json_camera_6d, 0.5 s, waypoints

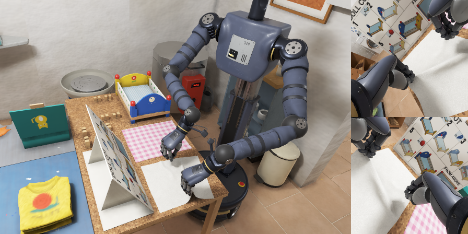R -19 187 1112, -12 81 57, -76 30 -58, 0, tips 14 42 123, 21 50 125, 4 48 124, -12 51 121, -28 53 109. L 51 284 994, -12 81 58, 98 0 21, 0, tips 14 -41 122, 22 -46 124, 4 -44 125, -13 -47 122, -28 -49 109. Base. Camera 859, 11 -81 -58
{"right": {"position": [-0.019, 0.187, 1.112], "rotation": [0.640, 0.505, -0.579, -0.759, 0.299, -0.578], "gripper": 0.000, "thumb": [0.014, 0.042, 0.123], "index": [0.021, 0.050, 0.125], "middle": [0.004, 0.048, 0.124], "ring": [-0.012, 0.051, 0.121], "little": [-0.028, 0.053, 0.109]}, "left": {"position": [0.051, 0.284, 0.994], "rotation": [-0.165, -0.592, 0.789, 0.979, 0.001, 0.205], "gripper": 0.000, "thumb": [0.014, -0.041, 0.122], "index": [0.022, -0.046, 0.124], "middle": [0.004, -0.044, 0.125], "ring": [-0.013, -0.047, 0.122], "little": [-0.028, -0.049, 0.109]}, "base": [0.000, 0.000, 0.000]}

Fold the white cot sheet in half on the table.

{"right": {"position": [-0.017, 0.198, 1.121], "rotation": [0.641, 0.505, -0.579, -0.758, 0.299, -0.579], "gripper": 0.074, "thumb": [0.015, 0.000, 0.124], "index": [0.021, 0.095, 0.126], "middle": [0.004, 0.091, 0.126], "ring": [-0.012, 0.092, 0.122], "little": [-0.029, 0.091, 0.109]}, "left": {"position": [0.047, 0.298, 1.005], "rotation": [-0.164, -0.593, 0.789, 0.979, 0.001, 0.205], "gripper": 0.055, "thumb": [0.015, -0.010, 0.125], "index": [0.022, -0.081, 0.127], "middle": [0.003, -0.082, 0.127], "ring": [-0.013, -0.082, 0.123], "little": [-0.029, -0.083, 0.111]}, "base": [0.000, 0.000, 0.000]}
